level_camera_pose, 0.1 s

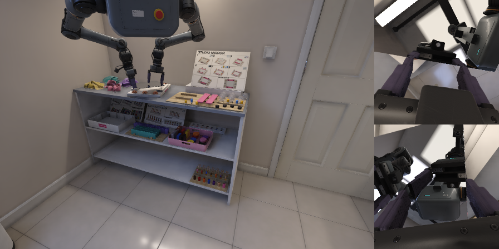R -247 318 1413, -17 98 -9, 88 19 44, 94. L -399 329 1338, 13 99 6, 45 0 -89, 77. Base. Camera 1239, 0 44 90, 100 -1 0
R438579603483598491588519544094 L400582584513599506545500411077 B500500500

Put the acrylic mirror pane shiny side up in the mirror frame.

R436579608483598489582520554094 L402582586513599508555500416076
